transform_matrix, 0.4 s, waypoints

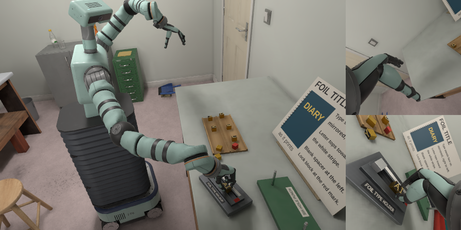R 412 -749 897, 6 -19 -98, 99 15 3, 8, tips 12 25 104, 13 54 106, 6 37 53. L 465 -53 1191, 0 0 -100, -100 0 0, 81, tips 13 10 103, 18 -89 104, 3 -90 105. Base. Camera 150 -1203 1554, 18 81 -56, 95 -28 -10
right matrix: -0.142 0.988 0.058 0.412 0.969 0.151 -0.194 -0.749 -0.201 0.028 -0.979 0.897; gripper: 0.008; thumb: 0.012 0.025 0.104; index: 0.013 0.054 0.106; middle: 0.006 0.037 0.053
left matrix: 0.000 -1.000 -0.002 0.465 -1.000 0.000 0.002 -0.053 -0.002 0.002 -1.000 1.191; gripper: 0.081; thumb: 0.013 0.010 0.103; index: 0.018 -0.089 0.104; middle: 0.003 -0.090 0.105
base: 0.000 0.000 0.000

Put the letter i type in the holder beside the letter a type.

right matrix: -0.144 0.988 0.048 0.412 0.969 0.151 -0.193 -0.743 -0.198 0.019 -0.980 0.896; gripper: 0.000; thumb: 0.013 0.032 0.102; index: 0.014 0.046 0.103
